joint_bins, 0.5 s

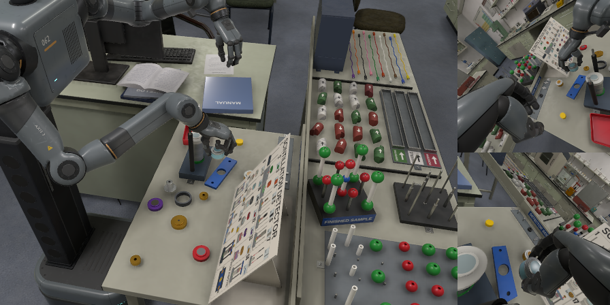R joints 24 13 -40 98 10 -72 25, 572 10 137, 1 -1 -100, 90 43 0, 37, tips 17 19 124, 26 72 125, 6 72 125, -13 42 57. L joints 17 61 -3 118 76 -78 -6, 546 292 309, 0 0 -100, -76 65 0, 24, tips 17 -26 123, 25 -67 124, 6 -67 125, -13 -40 67. Torso joints 754. Base. Camera 769 -923 958, -13 74 -66, 98 18 2

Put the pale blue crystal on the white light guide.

136 136 99 167 145 110 132 59 128 128 128 128 128 128 128 128 128 128 128 128 128 128 128 129 128 128 129 64 128 128 128 128 128 128 128 128 128 128 128 128 128 128 128 128
